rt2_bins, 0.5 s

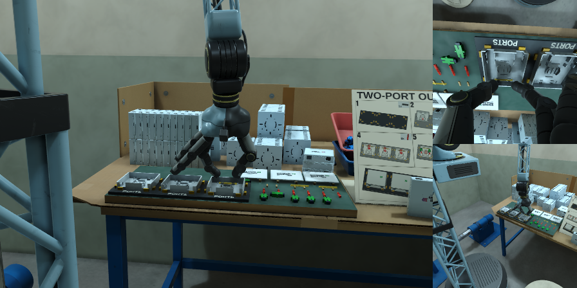R 575 -4 71, 23 9 -97, -36 93 0, 27, tips 0 -26 176, 30 122 159, 0 24 178, -30 125 157. Base. Camera -257 -421 339, 86 46 -21, 47 -88 1

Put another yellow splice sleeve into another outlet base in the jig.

0 152 93 136 122 143 128 211 128 128 128 128 128 128 128 127 128 128 128 128 128 128 128
